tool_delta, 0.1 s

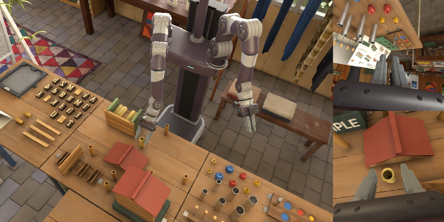R -60 1257 750, -32 77 -56, -87 0 49, 52. L 494 1070 717, 25 65 -72, 95 -1 32, 14. Base. Camera 1352, 5 80 60, 100 -6 0

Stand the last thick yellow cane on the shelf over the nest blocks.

R501500501500500500467 L500500500
